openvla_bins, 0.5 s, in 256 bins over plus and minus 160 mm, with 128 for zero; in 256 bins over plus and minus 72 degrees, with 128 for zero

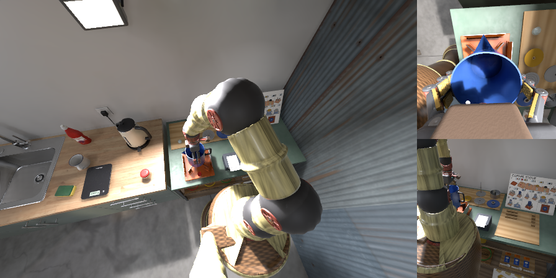R -83 95 906, -1 50 86, -21 -85 49, 119. Base. Camera 1899, 0 -50 -87

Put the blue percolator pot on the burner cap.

129 129 128 128 128 128 212 128 128 128
